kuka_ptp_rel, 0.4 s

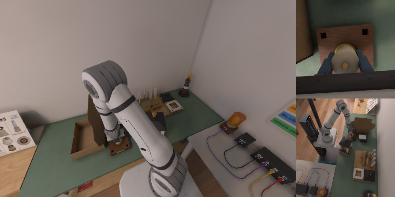R joints -32 33 137 -116 7 148, 415 193 71, 25 2 -97, -1 -100 -3, 48. Torso joints 481. Base. Camera -1 119 799, 68 -29 -67, -39 -92 0

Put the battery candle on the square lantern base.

PTP_REL {A1 3.63, A2 0.02, A3 -0.34, A4 -3.37, A5 -0.65, A6 -0.21}
GRIP(37.7)
